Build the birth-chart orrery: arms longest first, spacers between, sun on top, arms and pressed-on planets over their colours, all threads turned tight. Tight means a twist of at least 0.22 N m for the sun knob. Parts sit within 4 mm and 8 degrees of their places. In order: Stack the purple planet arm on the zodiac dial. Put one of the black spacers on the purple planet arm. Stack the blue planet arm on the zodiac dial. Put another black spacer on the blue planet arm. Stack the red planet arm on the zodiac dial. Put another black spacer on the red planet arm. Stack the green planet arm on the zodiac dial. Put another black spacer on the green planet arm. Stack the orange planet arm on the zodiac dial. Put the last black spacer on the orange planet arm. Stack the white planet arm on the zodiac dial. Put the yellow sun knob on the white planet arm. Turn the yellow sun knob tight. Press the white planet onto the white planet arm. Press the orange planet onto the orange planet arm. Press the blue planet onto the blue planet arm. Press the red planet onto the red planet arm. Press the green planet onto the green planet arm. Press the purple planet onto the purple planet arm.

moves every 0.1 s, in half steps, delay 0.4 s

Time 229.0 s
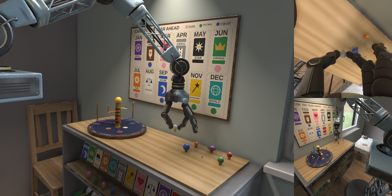C510 R535572510501600500599499483016t500479676i530594676m500519678r470595677e451421496

R415466577500464500500e438470517
R416466576499464502500
R417466579499464502500
R415468577499466502500
R416468576502466501500
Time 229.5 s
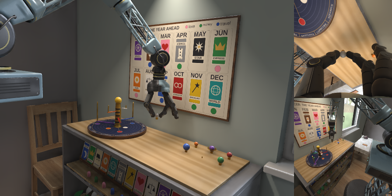C510 R513563529501600500599499515016t500479676i530594676m500519678r470595677e435411499

R416466576502464501500
R419466573500466500500
R424470570500468500500
R434476559499474502500e460492510
R456482542499480502500e472496508
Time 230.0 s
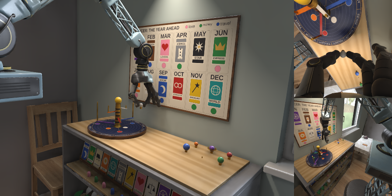C510 R493556547500600500591500542016t500479676i530594676m500519678r470595677e424406501

R473488525502488501500e483498504
R487494512502494501500e494498500
R493496505e498498499
R497498503
hold
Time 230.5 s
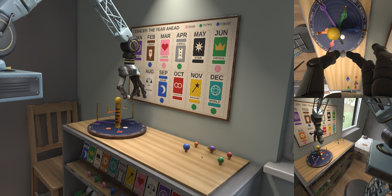C510 R475549563500600500576500565016t500479676i530594676m500519678r470595677e412402503

hold
hold
hold
hold
hold
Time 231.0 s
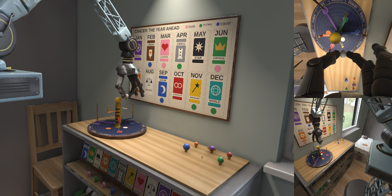C510 R474548564500600500575500566016t500479676i530594676m500519678r470595677e412402503

R498518499t500512496i500502499m500481493r500501499
R498536499t500520492i500504498m500470486r500503498
R497544497t500524489i500502499m500464481r500502499
R498534499r500501500
R498522499t500523490i500498501m500465482r500499501
R500514500t500522490r500498501
R500510500
R500508500
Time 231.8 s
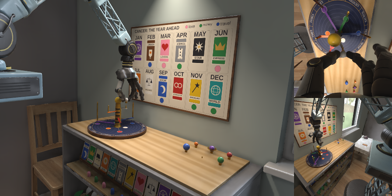C510 R473555564500600500575500566015t500480675i530597675m500519678r470597675e414406506

hold
hold
hold
R500500500
R500504500
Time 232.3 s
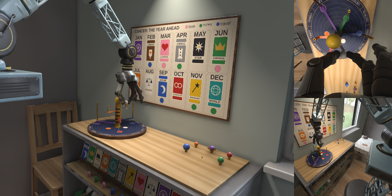C510 R473558564500600500575500566015t500480675i530595676m500519678r470595676e414407507

R500508500
R500512500
R500518500
R500520500
R500520500t500524489m500463481
Rt500525488m500461479
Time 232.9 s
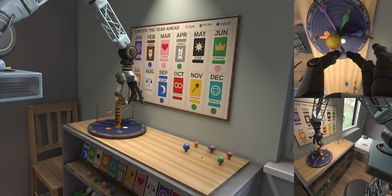C510 R473558564500600501575500566015t500480675i530595676m500519678r470595676e415407507

Rt500526488m500460478
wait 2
R500510500
R500504500
R500498500
R500496500
R500496500
hold
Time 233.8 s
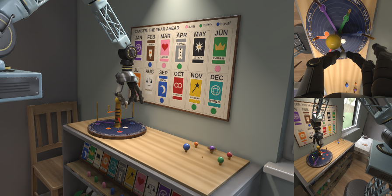C510 R473559564500600501575500566015t500480675i530595676m500518677r470595676e415407507

R500496500
hold
Rt500521491m500468485
Rt500507497m500489496
R500496500500498500500t500499500m500499500
Rm500501500
R500498500500500500500
Rt500500499m500500499
R500494500t500498499m500502499
R501472498t500495500i500510495m500505500r500510495
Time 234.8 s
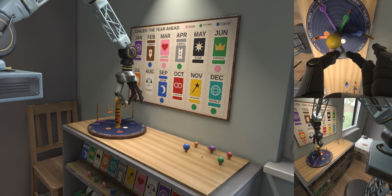C510 R473558564500600500575500566017t500479675i530595676m500519678r470595676e415407507

R507450492t500494500i500519489m500505500r500517491
R526452470t500496501i500520488r500523486
R550474445500498500500i500517488r500516489
R571506432500488500500i500512491r500510492
R580524434500476500500i500508493r500505496
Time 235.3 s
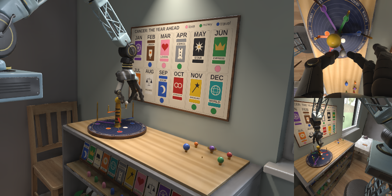C510 R474553564500600501575500566027t500474675i530604672m500524678r470604672e414404504

R575532443499468502500i500505496r500503497
R569528456500462500500r500505496e560518486
R565524461500460500500r500505496
R561524463500460500500r500505496
R563524464500462500500r500505496
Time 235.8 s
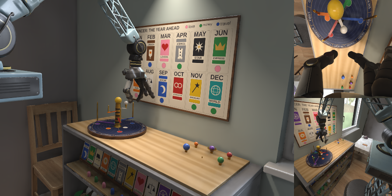C510 R490553549500600500565500576031t500472676i530623658m500526678r470619662e426403497

R561524466501462498500
R560522464501462498500
R560522464500462500500
R561522466500462500500
R561524466500460500500
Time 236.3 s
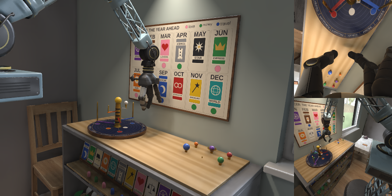C510 R506560540500600500534500594031t500472676i530625657m500526678r470624658e441408492

R560524464500460500500
R561522466501462498500
R561522466501462498500
R561522466501462498500
R560524464500460500500
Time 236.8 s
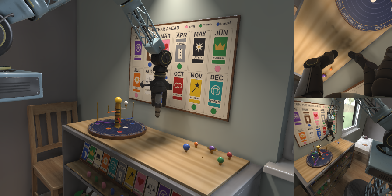C510 R520565532499600500503500600031t500472676i530625657m500526678r470625657e453412487

R563524464500462500500
R564524465500462500500
R567524465501462498500
R579528463501466498500e549548471
R591530465501474498500e552560473
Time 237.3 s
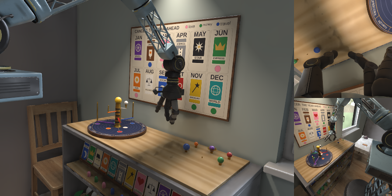C510 R536571523500600500469500595031t500472676i530625657m500526678r470625657e466420478

R590532469500484500500
R579526476
R557516483501498498500
R535510490
R517506496
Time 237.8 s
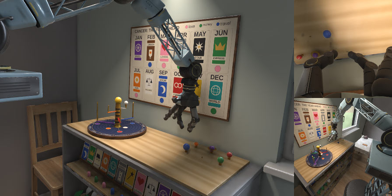C510 R558579514499600500442500582031t500472676i530625657m500526678r470625657e482435469

R510504498
R506500500498500499500
hold
hold
hold
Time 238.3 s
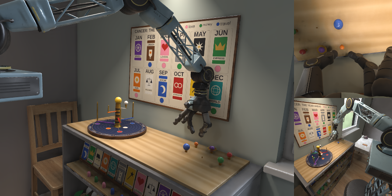C510 R567582511500600501442499581031t500472676i530625657m500526678r470625657e486442466

hold
R497522497t500501500
R495544496t500504499i500498501m500494499r500498502
R495558496t500501500i500500499m500499500r500500499
R498552499t500503499i500499500m500496499r500499501
R498538499t500499500i500502499m500502501r500501499
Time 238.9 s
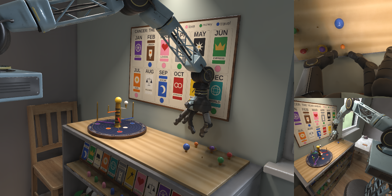C510 R568582511500600500442500581031t500472676i530625657m500526678r470625657e486443467

R500524500r500504497
R500514500t500499501m500502501r500503497
Rr500501499
R498502499
hold
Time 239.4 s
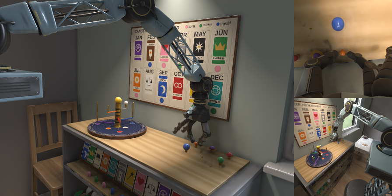C510 R567594511500600500442500581026t500474675i530625657m500523678r470623659e489450468

R500500500
hold
hold
hold
Rt500504500m500496500
Rt500506500m500495500
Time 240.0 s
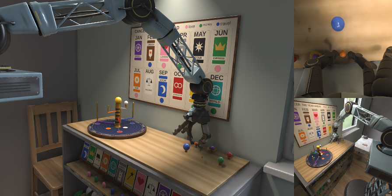C510 R567595511500600500442500581028t500473676i530624657m500524678r470625657e489451468

Rt500506500m500495500
Rt500506500m500495500
Rt500501500m500495500
Rt500503499m500497499
Rt500506498i500498502m500492497r500497503
R500498500t500510496i500494505m500488495r500493506
R500486500t500511496i500490508m500486494r500493506
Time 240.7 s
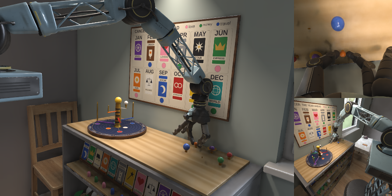C510 R567595511500600500442500581017t500478677i530624657m500519678r470625657e489451468

R499470502t500511496m500485494r500492506
R497460500i500492506r500492506
R498460499i500492505r500492506
R501470498i500492505r500492505
R503480500i500492505r500492505
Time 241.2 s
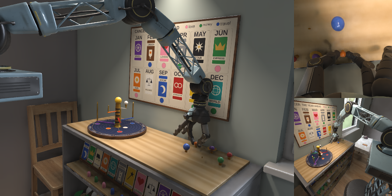C510 R567594511500600500442500581015t500480676i530617663m500518678r470619662e488449468

R500490500i500492505r500493504
R499494502i500492505r500492504
R499496502
Rr500494503
Ri500499500r500494503
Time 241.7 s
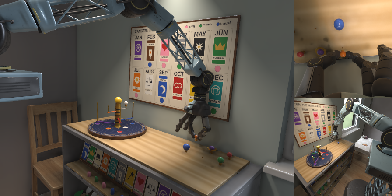C510 R567586511500600500442500581015t500480676i530607670m500518678r470607670e487445467

hold
R494498500500502500500
R474488509500504500500i500498501
R449476519500508500500
R424464530500512500500
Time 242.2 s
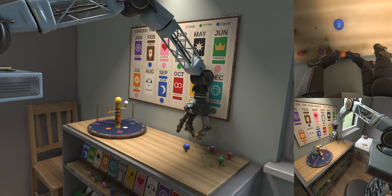C510 R567585511500600500442500581015t500480676i530599675m500518678r470598675e487444467

R409458535500514500500
R404456538500514500500
R401456539499514502500e437432533
R401456536499516502500e434436533
R402456537499516502500e434438528
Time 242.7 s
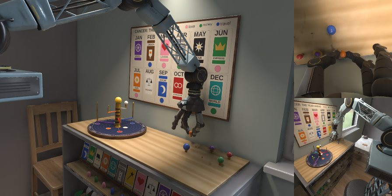C510 R555580515500600500447500585015t500480676i530597676m500518678r470595676e479432471

R402456537500516503500e434440525
R402456537500514503500e432444524
R402456540499514502500e432446521
R402456540499514502500e431450519
R404456539500514500500
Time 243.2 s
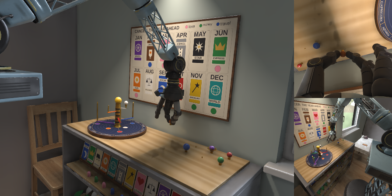C510 R530569524501600500459500591015t500480676i530597676m500518678r470595676e463415478

R402458537500516500500
R402456537499516502500
R404456538499514502500
R404456538499514502500
R401458539499514502500
